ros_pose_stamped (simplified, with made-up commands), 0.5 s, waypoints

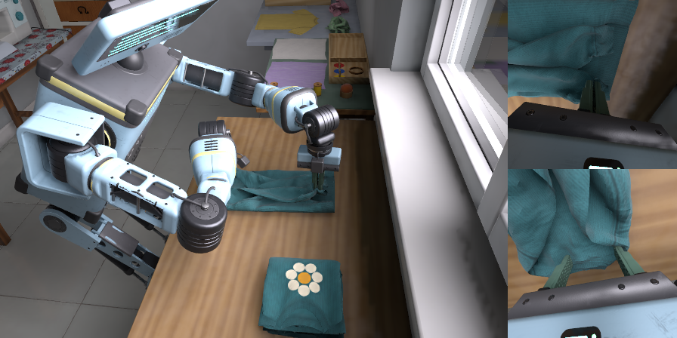R 340 -51 15, -1 -2 -100, 0 -100 2, 76. L 625 -46 53, 1 -7 -100, 99 -13 2, 2. Base. Camera 605 -885 798, -15 76 -63, 99 14 -6
right_pose: {position: {x: 0.3404, y: -0.0512, z: 0.0154}, orientation: {x: 1.000, y: 0.000, z: -0.003, w: 0.012}}
right_gripper: {position: 0.0763}
left_pose: {position: {x: 0.6248, y: -0.0458, z: 0.0529}, orientation: {x: 0.750, y: 0.660, z: -0.020, w: 0.031}}
left_gripper: {position: 0.0023}
base: {forward: 0.0000, left: 0.0000, turn_left: 0.000}

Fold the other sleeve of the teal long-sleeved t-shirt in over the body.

right_pose: {position: {x: 0.3398, y: -0.0519, z: 0.0135}, orientation: {x: 1.000, y: 0.000, z: -0.005, w: 0.016}}
left_pose: {position: {x: 0.6252, y: -0.0479, z: 0.0430}, orientation: {x: 0.739, y: 0.674, z: -0.017, w: 0.023}}
left_gripper: {position: 0.0000}
base: {forward: 0.0002, left: 0.0000, turn_left: 0.000}
